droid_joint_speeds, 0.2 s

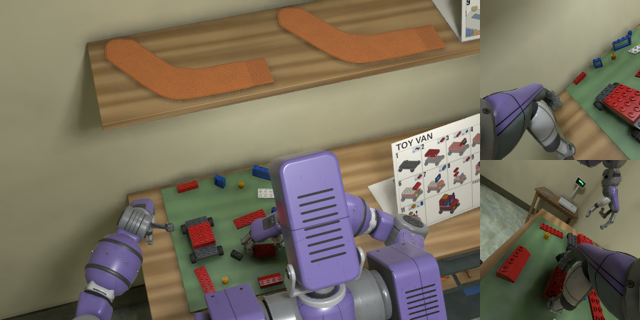R joints 76 32 -57 120 63 -74 -9, 407 18 811, 1 -1 -100, 19 98 0, 59, tips 15 10 125, 24 84 126, 6 84 125, -10 40 62. L joints 88 77 -56 115 66 -61 30, 517 313 892, 0 0 -100, -99 17 0, 74, tips 15 -2 124, 24 -92 125, 6 -91 125, -10 -40 66. Torso joints 347. Base. Camera -371 313 2361, 57 -16 -81, -28 -96 0

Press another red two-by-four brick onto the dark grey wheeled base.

[0.04, -0.02, 0.01, 0.00, 0.03, -0.03, 0.01, 0.54, 0.000, 0.000, 0.000, 0.000, 0.000, 0.000, 0.000, 0.000, 0.000, 0.000, 0.003, -0.009, 0.00, 0.00, 0.00, 0.00, 0.00, 0.00, 0.00, 0.23, 0.000, 0.000, 0.000, 0.000, 0.000, 0.000, 0.000, 0.000, 0.000, 0.000, 0.000, 0.000, 0.000, 0.000, 0.000, 0.00]
